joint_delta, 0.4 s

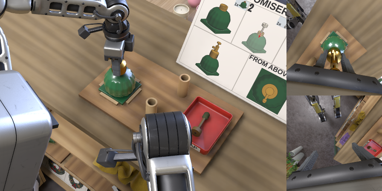R joints 117 6 -69 83 -64 115 -92, 341 19 261, 0 0 -100, 0 100 0, 110. L joints 7 136 -22 104 -46 72 156, 316 475 121, 0 0 -100, 31 95 0, 41. Torso joints 344. Camera 267 -225 883, 11 60 -79, 99 -16 1

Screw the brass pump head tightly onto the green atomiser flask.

R500500500501500500500500 L546417538501416570123490
